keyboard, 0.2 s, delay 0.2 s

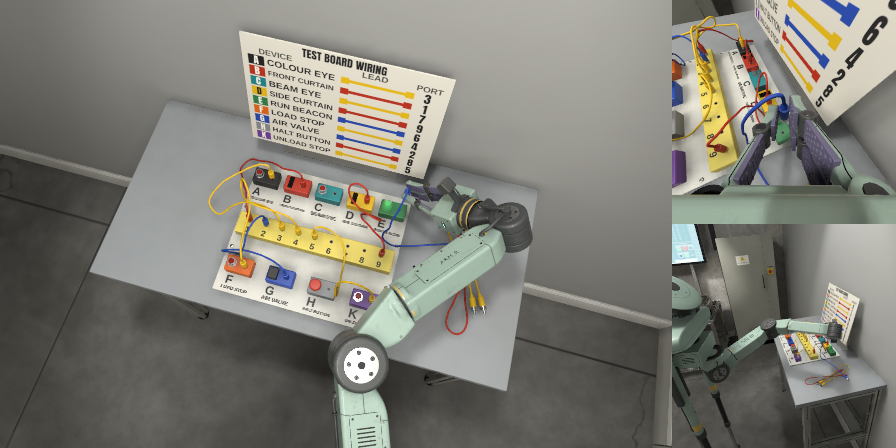R 159 1004 431, -61 60 52, 64 0 76, 13. Base. Camera 2020, -1 94 34, 100 1 0

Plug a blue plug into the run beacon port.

> a1 f19 x5
